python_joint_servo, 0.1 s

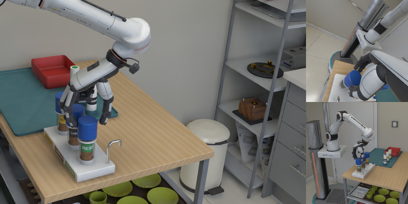R joints 38 40 73 -48 129 134, 454 -343 183, 0 -2 -100, -79 61 -1, 67, tips 21 22 176, 34 110 178, 9 111 178, -14 57 93, -31 56 84. Torso joints 556. Base. Camera -385 -1318 915, 67 58 -46, 68 -73 8
arm.servo_j([0.662, 0.699, 1.276, -0.837, 2.259, 2.330])
arm.gripper.move(0.067)
arm.move_thumb(0.021, 0.022, 0.176)
arm.move_index(0.034, 0.110, 0.178)
arm.move_middle(0.009, 0.111, 0.178)
arm.move_ring(-0.014, 0.057, 0.093)
arm.move_little(-0.031, 0.056, 0.084)
torso.move(0.556)
base.move(0.000, 0.000, 0.000)

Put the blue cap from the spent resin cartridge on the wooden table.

arm.servo_j([0.756, 0.702, 1.272, -0.592, 2.213, 2.664])
arm.move_little(-0.031, 0.056, 0.085)
